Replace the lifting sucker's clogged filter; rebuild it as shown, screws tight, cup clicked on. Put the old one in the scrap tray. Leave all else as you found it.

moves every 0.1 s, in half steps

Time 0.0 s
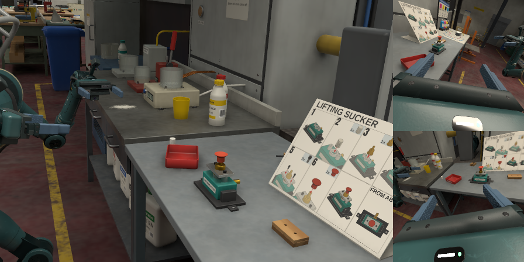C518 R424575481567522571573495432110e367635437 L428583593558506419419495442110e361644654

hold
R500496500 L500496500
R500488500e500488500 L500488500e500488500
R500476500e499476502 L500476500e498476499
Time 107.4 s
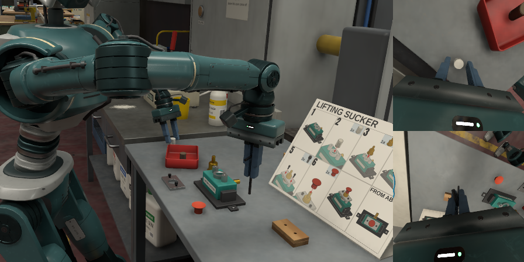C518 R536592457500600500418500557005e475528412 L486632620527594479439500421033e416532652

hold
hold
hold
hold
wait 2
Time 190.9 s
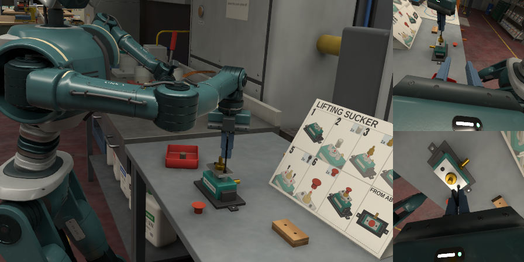C518 R526605518500600500598500482005e494552449 L487587573521535409403500477036e415531651

R503504499499616502500
R501504498499616502500
R501504498499614502500e498514499
R501504498499612502500
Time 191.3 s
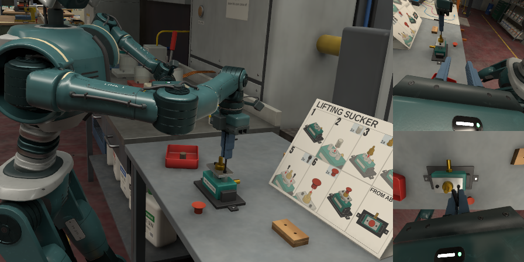C518 R527605517500600501550501413005e494554449 L487587573521535409403500477036e415531651

R501504498499616502500
R501504498497614501500
R501504498499606502500
R501504498499566502500
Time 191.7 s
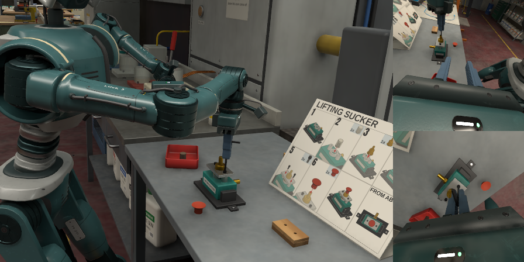C518 R527605517500600501474501404005e494555449 L487587573521535409403500477036e415531651

hold
R500504500500504500500
hold
hold
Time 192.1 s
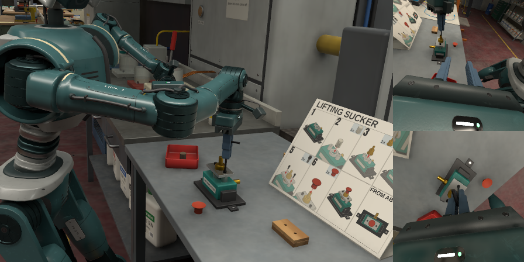C518 R527605517500600500469500405005e494555449 L487587573521535409403500477036e415531651

R501504498500528500500
R501504498499552502500
R501504498499540502500
hold
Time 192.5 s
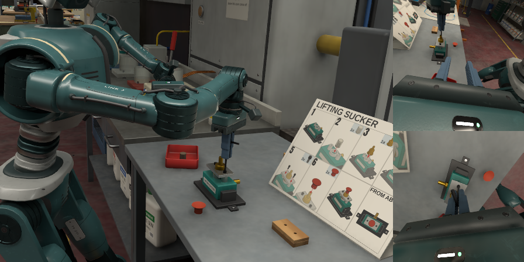C518 R527605517500600500447500415005e494556449 L487587573521535409403500477036e415531651

R501504498500504500500
hold
hold
R501502498500488500500
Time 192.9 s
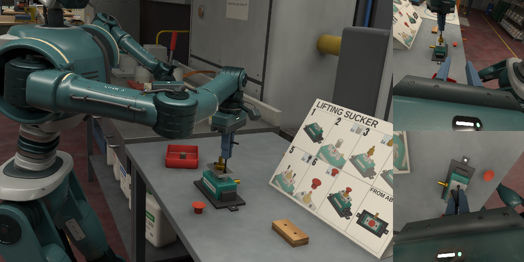C518 R527605517500600500447500415005e494556449 L487587573521535409403500477036e415531651

R501500498500476500500
R501486498500480500500
R500466500
R501440503503494499500
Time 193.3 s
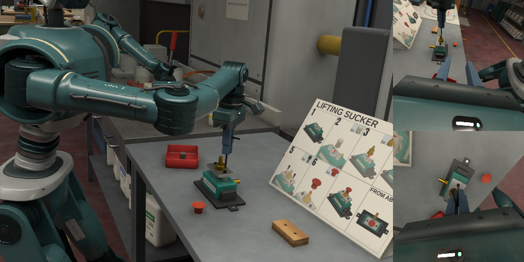C518 R527600517500600500457500410005e494554449 L487587573521535409403500477036e415531651

R502422508508486498500
R505418519520462491500
R506426532534440483500
R507438538542430481500
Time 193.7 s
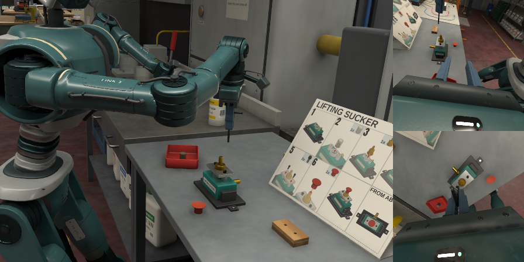C518 R528585521504599515482516403005e494548446 L487587573521535409403500477036e415531651

R506444539542426481500 L504498498500500500488
R504446540542424481500 L519492488
R502448542545424481500 L538486477
R500456542542428481500 L564478462
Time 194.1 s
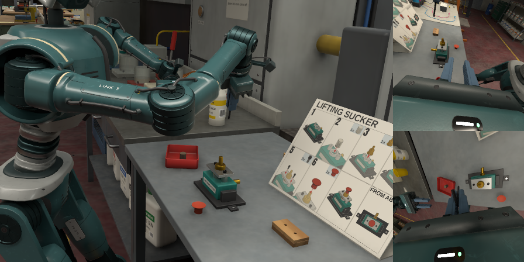C518 R528571531496586551545547424005e493552443 L492585569521535409403500478024e418535652

R497470543537436483500 L585468449
R496498540522460490500 L596462444
R495522530 L600462442
R497520517501498498500 L601464436
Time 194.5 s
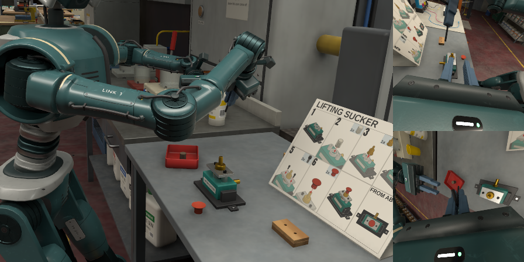C518 R527572539487579560564553444005e494556448 L514577557521534408402500478024e437556651

R498508503501500498500 L595472430e613564455
L570494421
L542516420500498500500
L522522438
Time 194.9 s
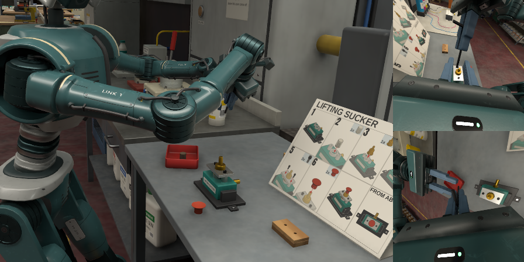C518 R527572539488579561564553445005e494557447 L527576540521534408403500478024e458567641

L511516460
L503510480
L501504494500500500476
hold
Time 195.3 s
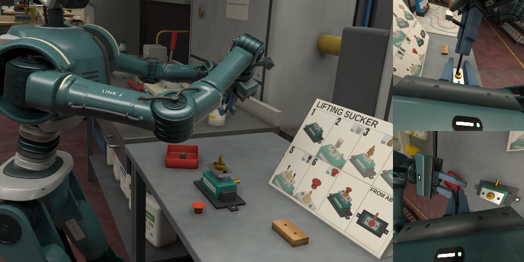C518 R527572539488579560564553445005e494557448 L528578536521534408403500477019e462569638

hold
hold
R500500500
hold
hold
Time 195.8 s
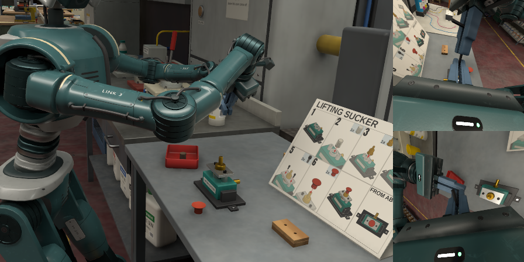C518 R527572539488579560564553445005e494557448 L528578536521534408403500478004e462569638

hold
R500500500500500500526
hold
hold
hold
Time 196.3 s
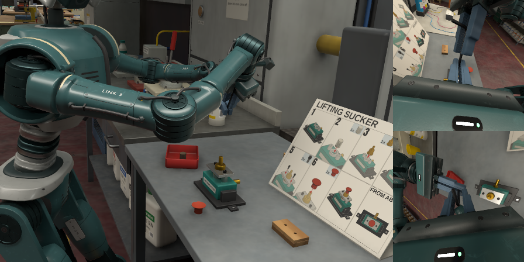C518 R527572539487579560564553445024e494557448 L528578536521534409403500477004e462569638

hold
hold
R503490492
R504474479
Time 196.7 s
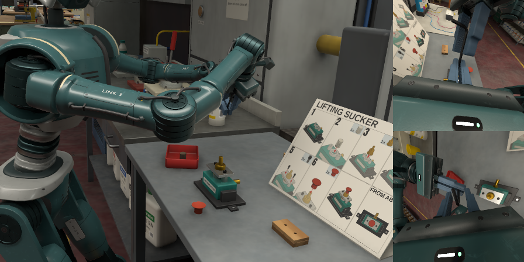C518 R527571539487579560564553445031e494556447 L528578536521534409403500477004e462569638

R505454461498500499524 L497506505
R506434440 L495520516
R498464431493504496500 L496530526501500503500
R481536432484512488500 L498532534501498506500
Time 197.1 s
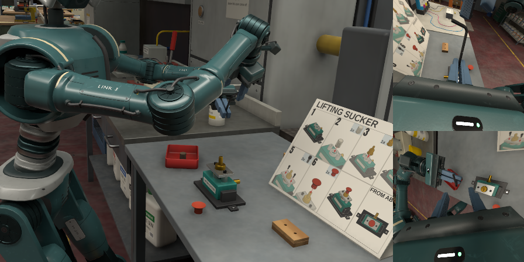C518 R528561527490580559564550442051e493551440 L527582540521535409403499477004e459570640

R469592441477516484500e472540428 L516532543503488514500
R464608445476516482500e469542436 L544532553505476526500
R464608447475514484500e468538445 L570538562506464536500
R464610447475514484500 L586546565506456544500
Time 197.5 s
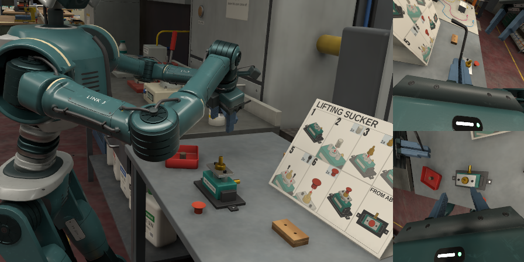C518 R521583514507590544562530428055e486559425 L536589551529542414410483461004e458568641

R464608447477516484500 L592550564506452544500
R463608446476516482500 L594550565508450545500
R464604447476514485500 L594552565507450546500
R467600451478514486500 L593552567505450545500
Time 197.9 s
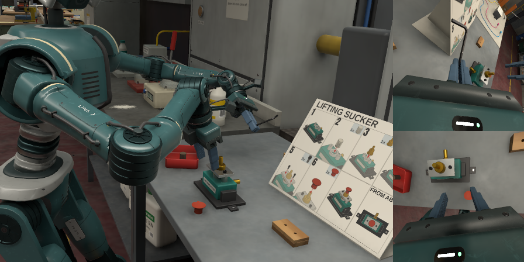C518 R513606503523594526556509418055e478567416 L556600565540558429440458432004e466566636

R476586464483510489500 L591552566508450545500
R487562483492506495500 L589552565508452545500
R497538493497502498500 L581548560505456541500
R501516498 L565542547506464532500
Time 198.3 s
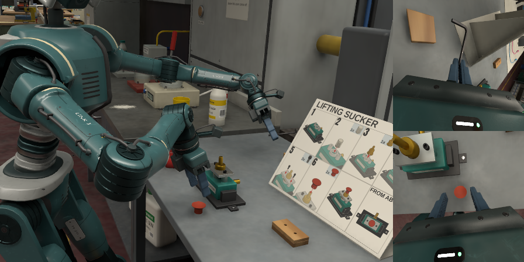C518 R509621498529594518552500414055e474573414 L576612579540574446483448416004e480565624

L554536538505470526500
L536536525505480519500
L517538511504490509500
L505530503
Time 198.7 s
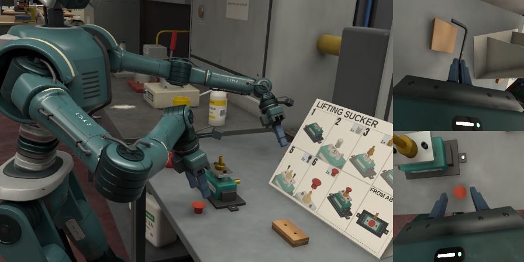C518 R509621498529594518552500415055e474573414 L584619585536581455504450413004e489564610

hold
hold
L501500498500500500500
L500500500
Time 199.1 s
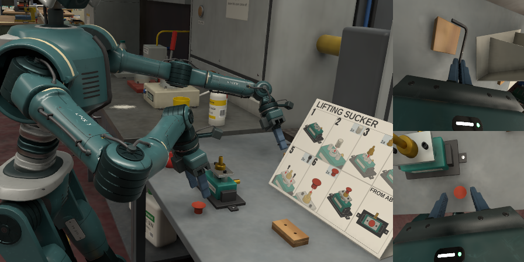C518 R509621498529594518552500415055e474573414 L584621585536582455504451413004e490565609

hold
hold
R500502500 L500502500
R500516500 L501516498
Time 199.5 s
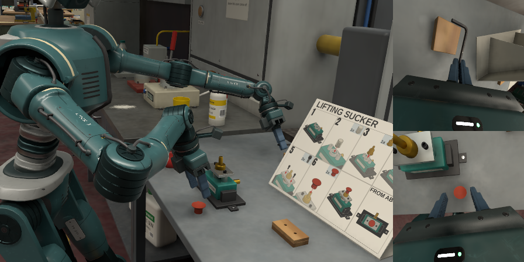C518 R509621498529594518552500415055e474573414 L584622585537582455504450413004e489565609

R500532500 L502530497
R501546498 L501538498
R499550497 L500540500498500499500
R498542499 L500532500
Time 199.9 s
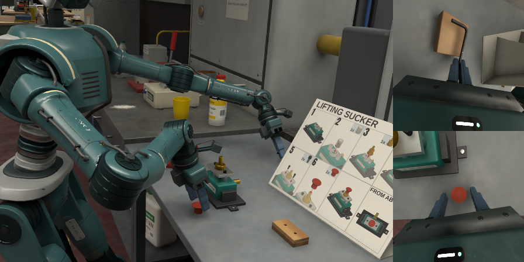C518 R509631498529594518552500415055e472577415 L584630585537581454504450414004e491568604

R500528500 L500520500
R500514500 L500510500
hold
hold
R500500500500500500460
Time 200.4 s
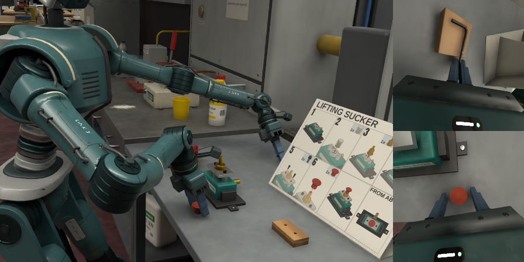C518 R509634498529594518552500415055e472578415 L584632584537581454504450414004e492569601

R500500500500500500460
R500500500500500500460
R500500500500500500460
R500500500500500500463
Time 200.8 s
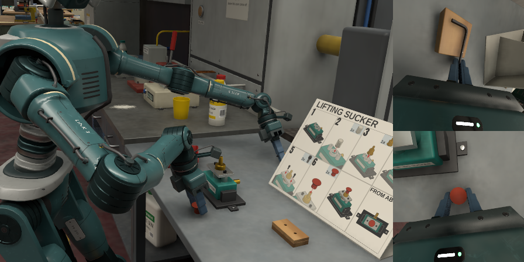C518 R509634498529594518552500415034e472578415 L584632585537581454504450414004e492569601

hold
hold
hold
hold
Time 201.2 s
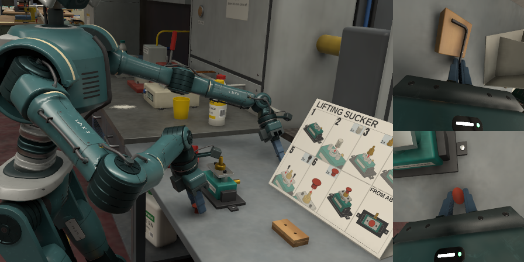C518 R509634498529594518552500415024e472578415 L584632585537581454504450414004e492569601

R500482500 L500500500500500500522
R502462501 L499498502
R502444508e518472504 L494482510
R506432518 L486466519
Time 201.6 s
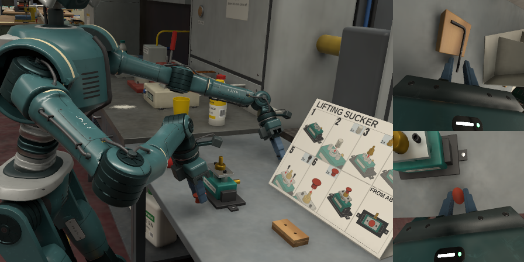C518 R510625499529594518552500415024e474575415 L583629586537581455504450414026e490569604

R511420535 L478446528
R518414551 L476430532
R521412558 L482418522
R521416558 L491414511
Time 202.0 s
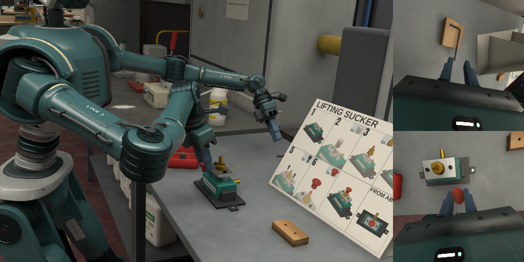C518 R513606509529594517552500415024e483568424 L579614591537581455504450414026e484563619

R521432560502500501500 L496426502
R520458559 L500450500
R516490543 L500476500
R508512521
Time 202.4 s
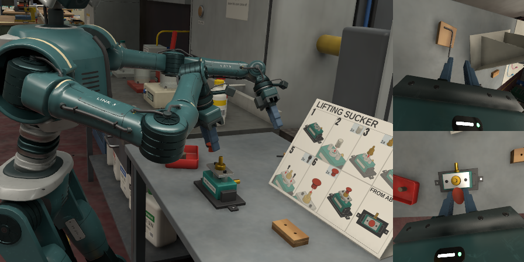C518 R517599520529594518552500415024e490563436 L579604592537581455504450414026e483558622

R503516507
L501500498
hold
hold
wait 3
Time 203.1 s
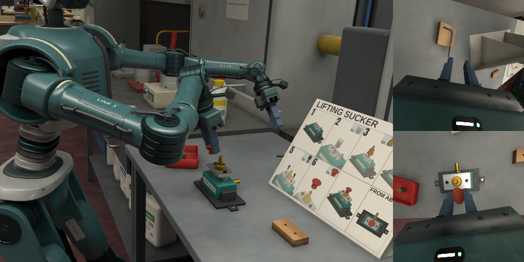C518 R517601520529594518552500415024e490564437 L579604592537581455504450414026e483558622

R516502512
R532506524
R531516526
R522522518
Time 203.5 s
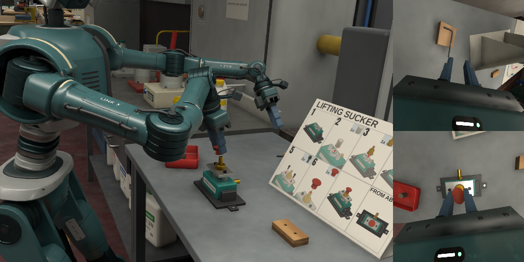C518 R523603525529594518552500415025e491564441 L579604592537581455504450414026e483558622

R511526509
R503524502
R501526498
R500532500499500502500
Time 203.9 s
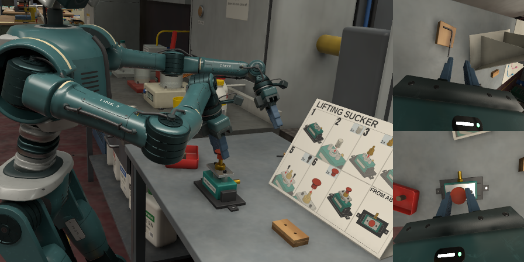C518 R524607526530594518552500415033e491566442 L579604592537581455504450414026e483558622

R500536500
R501528498
hold
R499528497
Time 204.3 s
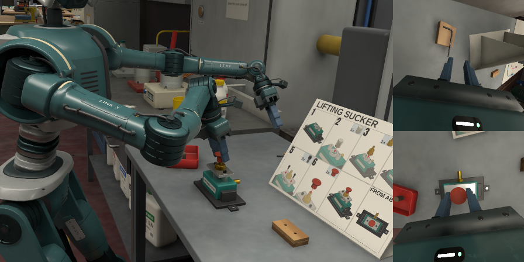C518 R524608526530593518552500415036e490567442 L578604592537581455504450414026e483558622

hold
hold
R498518499
R498508499
R498496499
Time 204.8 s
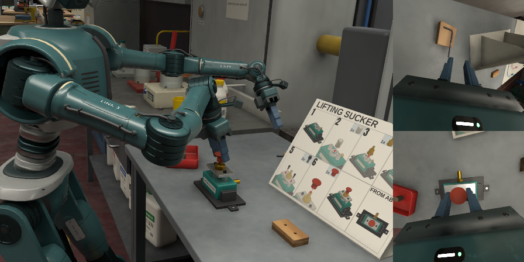C518 R524608526530594518552499415036e490567442 L579604592537581455504450414026e483558622

R498488499
R500488500
hold
hold
R500500500
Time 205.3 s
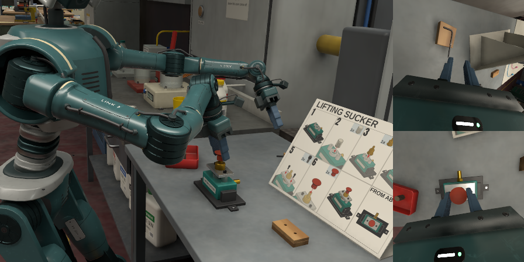C518 R524607525529594517552500415036e491567443 L579604592537581455504450414026e483558622

R500504500500500500520
R498506499
hold
hold
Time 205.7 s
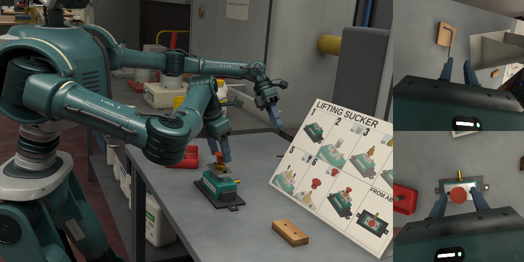C518 R524608525529594517552500415056e491567443 L579604592537581455504450414026e483558622

R500498500
R500478500
R498456499
R485434493
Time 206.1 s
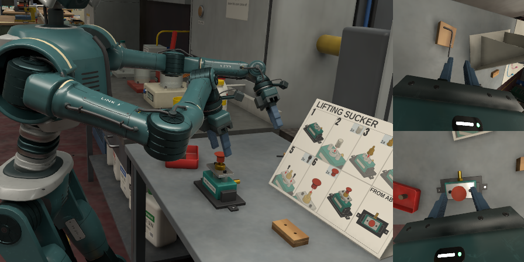C518 R523601525529594517552500415056e491565443 L579604592537581455504450414026e483558622

R472420485
R452424470
R437434461
R446454466500500500500
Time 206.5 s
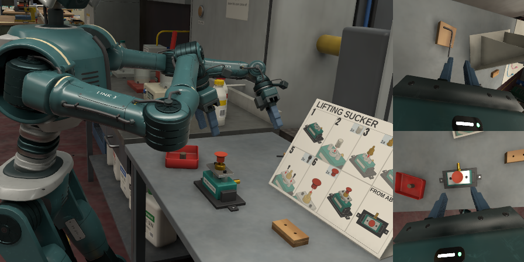C518 R512585518529594518552500415056e491558437 L579604592537581454504450414026e483558622

R462470478
R482486491
R495496497
hold
